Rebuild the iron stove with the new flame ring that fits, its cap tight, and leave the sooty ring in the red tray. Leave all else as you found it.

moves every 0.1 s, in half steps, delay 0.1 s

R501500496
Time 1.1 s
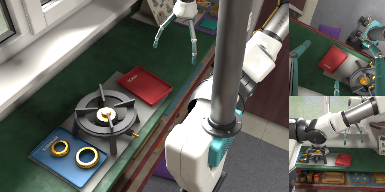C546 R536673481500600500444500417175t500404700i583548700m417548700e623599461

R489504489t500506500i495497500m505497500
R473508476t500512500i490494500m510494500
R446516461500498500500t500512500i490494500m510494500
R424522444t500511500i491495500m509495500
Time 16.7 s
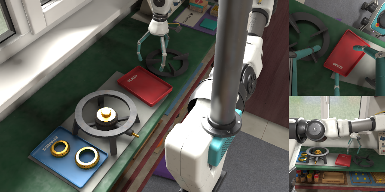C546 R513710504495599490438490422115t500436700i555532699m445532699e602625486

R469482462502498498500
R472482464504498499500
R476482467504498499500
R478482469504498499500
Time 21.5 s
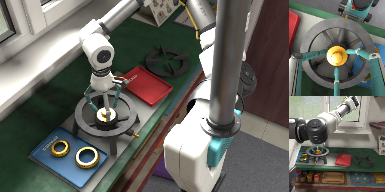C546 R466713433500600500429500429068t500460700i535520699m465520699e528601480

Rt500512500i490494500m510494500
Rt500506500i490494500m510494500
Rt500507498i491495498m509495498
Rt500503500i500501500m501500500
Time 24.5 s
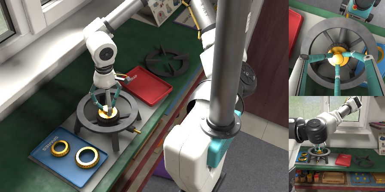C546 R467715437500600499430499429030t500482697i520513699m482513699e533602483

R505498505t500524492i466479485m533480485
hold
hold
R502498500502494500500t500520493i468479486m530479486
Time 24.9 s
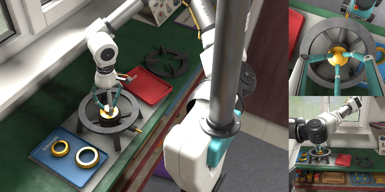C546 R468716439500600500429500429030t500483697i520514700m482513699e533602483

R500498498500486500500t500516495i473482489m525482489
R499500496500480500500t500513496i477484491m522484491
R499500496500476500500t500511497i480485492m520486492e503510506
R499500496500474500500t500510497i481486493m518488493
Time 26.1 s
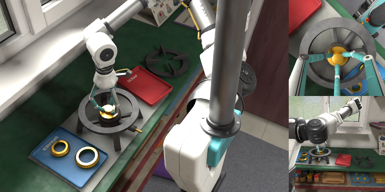C546 R468716438501600500473501404031t500481698i519513700m481512700e533605484

R502498496498360500500
R502498496498356500500i483485493m521489493e512530516
R502498496498356500500
R504498499500354500500
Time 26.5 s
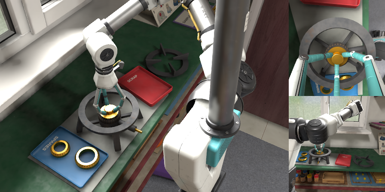C546 R468716438500600500538500407031t500481698i518513700m480512700e534609486

R504498499500354500500i484486493m522491492e511522511
R504498499500354500500
R504498499500356498500e510524513
R504498501500356498500
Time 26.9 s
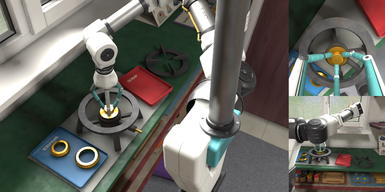C546 R467716438500600500597500474031t500480698i518512700m480511700e535613487

R504498501500356498500t500516496i484486493m523491492e506500503
R504498502500356500500t500517495i482486492m524491491
R504498502500354500500
R502500502500354500500t500517495i482487493m523492492
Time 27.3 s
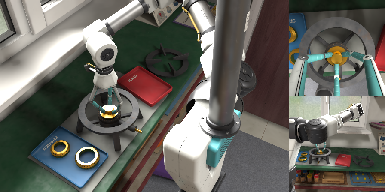C546 R468716438500600500585500553031t500479698i519511700m481511700e535614488

R502498502500354500500
R502498502500356500500e504492499
R502498502502356500500m520491493
R500498502502356500500e502506502
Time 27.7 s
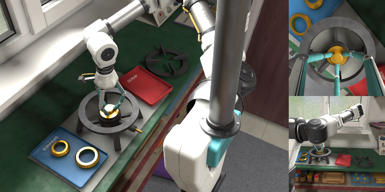C546 R468716438500600499519501598031t500479698i520510700m482511699e535614488

R500498502502354500500t500516496i481489493m517492494
R500498502500354500500e504498501
R500498500500356500500t500515496i482490493m516492494
R500498500500356500500m515492494
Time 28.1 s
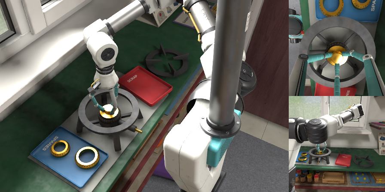C546 R468716438500600500441500581031t500479698i521510700m483511699e535615488

R498498500500356500500t500514496i482490494m514491495
R498498500500354500500i483489494e505516509
R500498498500362502500t500513496m514491495
R500498498500400502500i484490494m514491495
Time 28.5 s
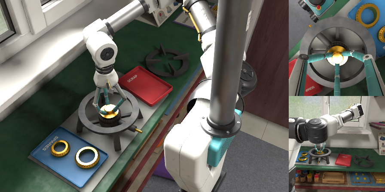C546 R468716438501600500401501512031t500479698i521511700m482512699e535615488

Rt500512497m513491495
hold
Rt500513496i483489494m514491495
R500498498
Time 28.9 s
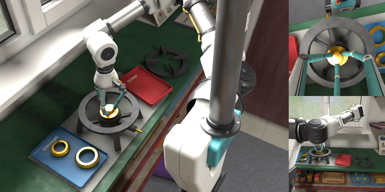C546 R468715438500600500405500469031t500480698i521512700m482512700e535616489

hold
R500498498502502500500t500506498i492494497m507495497
R500496498502508500500t500499500i500499500m500499500
R500496498500528500500t500499500i501500500m499500500
R500494498500558500500t500499500i501501500m499501500
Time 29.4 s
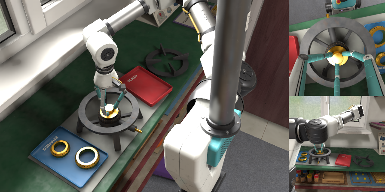C546 R468715438500600500405500469032t500479698i521512700m482512700e535616489

R500496498500588500500t500499500i501501500m498501500e504494499
R501498496502612500500t500498500i501502500m498501500
R501500496502628500500t500497500i502502499m497501500
R501500496502634500500e502484496
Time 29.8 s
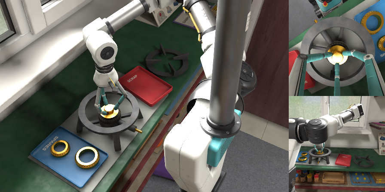C546 R468715438501600500401501511038t500476698i524513701m479513700e535614488

R501500496500638500500m497501500
R501500496500638502500t500499501
R500502498500640502500t500498501i499500500e505484495
R500500498502638500500
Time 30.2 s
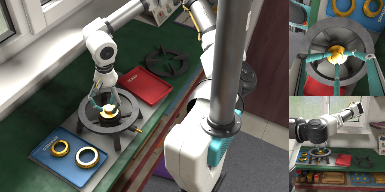C546 R468714438501600500437500577043t500474698i526515700m476514700e535611487

R500500498502638500500e499482492
R499500496502638500500
R501500496500640500500
R501500496500640500500e501476490
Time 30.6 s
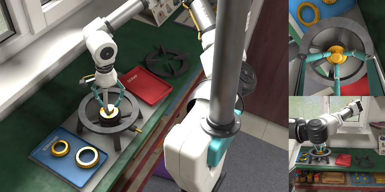C546 R468714438500600500510500599044t500473699i525515700m476515700e534607485

R500500498500640500500
R500500498502638500500e501476490
R501500496502638500500
R501500496502638500500e504498501
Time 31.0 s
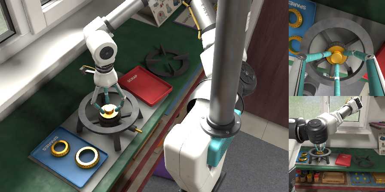C546 R468714438500600500578500563044t500473699i525515700m476515700e533603483

R501500496502640500500
R500500498500640500500e505508505
R500500498500640500500e507510507
R500500498502638500500
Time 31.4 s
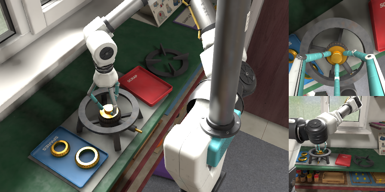C546 R468714438500600500600500499044t500473699i525515700m476515700e533601482

R500502498502638500500e503506504
R499500496502638500500e503506504
R501500496500640500500
R501500496500640500500e504504502
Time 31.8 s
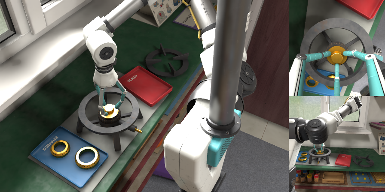C546 R468714438500600500562500422044t500473699i525515700m476515700e533602482

R501500496500640500500e506502503
R501502496502638500500
R500504498502638500500e499484492
R500504498502638500500
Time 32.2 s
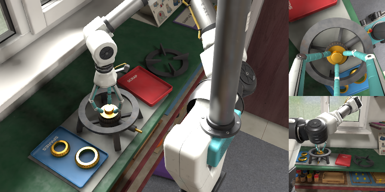C546 R468714438500600500498500400044t500473699i525515700m476515700e533601482

R500504498500616500500
R500502498500574500500
hold
hold
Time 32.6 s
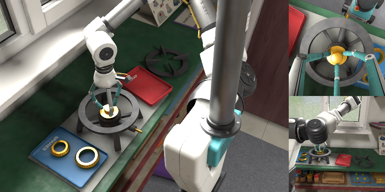C546 R468714438500600500430500429044t500473699i525515700m476515700e532597479

hold
hold
R501502496500498500500t500502501i497498500m503498500
R501502496500496500500t500504501i495497500m505497500
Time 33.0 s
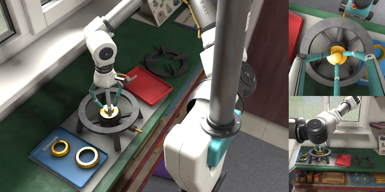C546 R468714438500600500426500433044t500473699i525514700m476514700e531597479

R501502496500492500500t500505500m505497500
R500500498500490500500t500506500i496497500m505497500
R500500498500482500500t500502500i495497500m505497500e507512509
R500500498500472500500t500505498i495497498m506496498
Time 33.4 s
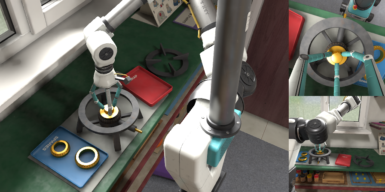C546 R468714438500600500429500430034t500477700i520512700m480512700e531597479

R500502498500436500500t500512496i486491495m515491494
R500502498500400500500t500520493i478486491m524487490e512528520
R500500498500374500500t500521493i476485490m526486489
R500500498500362500500m525486490e513538524
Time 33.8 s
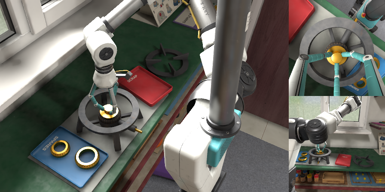C546 R468715438500600500461500408031t500478699i519512699m482511700e532600481

R501500496500358500500t500519494i477484490
R501500496500356500500
R500500498500356500500e512528518
R500500498500356500500
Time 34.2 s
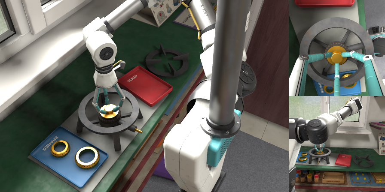C546 R468715438501600500539500408031t500478699i519512699m482511700e533605484

R500500498500356500500e510528515
R500500498500356500500
R500500498500356500500e508528513
R500500498500356500500
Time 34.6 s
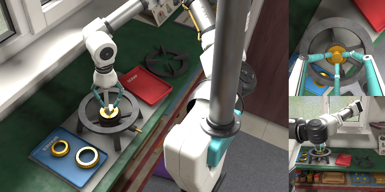C546 R468714438501600500594500465031t500479699i518512699m482511700e534609486

R500502498500356500500e510524513
R500500498500356500500
R500502498498356500500e509526511
R500502498498356500500
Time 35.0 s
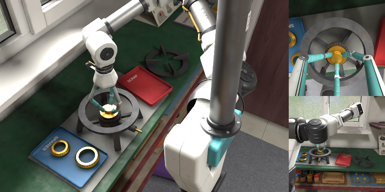C546 R468714438500600501590499544031t500478699i518512699m482511700e534612487

R500502498498356500500e506498501
R500500498500356500500
R501500496500356500500i478483491m526487490e504504502
R501502496500356500500
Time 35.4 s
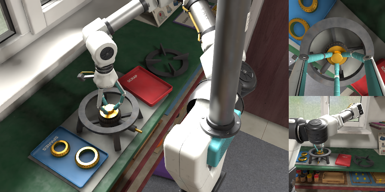C546 R468714438501600500529500596031t500478699i518512699m482511700e534613488

R500502498498356500500e507508505
R500502498498356500500e506496501
R498502498500356500500
R499502496500356500500
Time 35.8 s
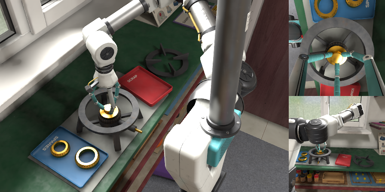C546 R468714438500600500459500591031t500478699i519511699m482511700e535614488

R501502496500356500500
R501502496498356500500e502498498
R501502496498356500500
R501502496500364500500
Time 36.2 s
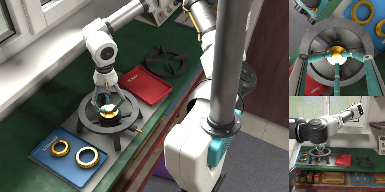C546 R468714438500600500403500523031t500478699i519511699m482511700e535614488

R501502496500402500500
hold
R500502498500478500500
hold
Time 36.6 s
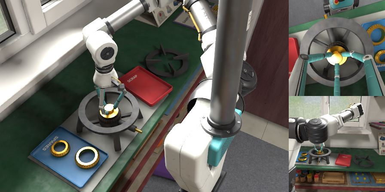C546 R468714438500600500404500472031t500478699i519511699m482511700e535613488

Rm525485489
hold
R501502496
R501502496500504500500t500510498i488492496m513493496
R501500496500508500500t500501500i500500501m500500501
R501500496500528500500t500499500i501501500m499501500e506504503
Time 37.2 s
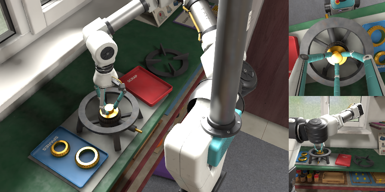C546 R468714438500600500404500471031t500478699i519511699m482511699e535614488

R501498496500558500500t500499500i501501500m499501500
R500500498502588500500t500498499i501501499m499501499
R500498498502612500500t500498500i502501500m498500500e502488496
R501498496502628500500t500497500i503502500m497501500
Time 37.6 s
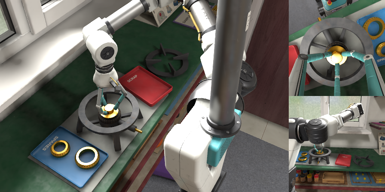C546 R468714438500600500400500497036t500475699i521512699m480513700e535613488

R500500498500636500500t500498500m496501500
R500502498500638500500
R500500498500638500500t500499500e503484494
R501502496500638500500i501500500
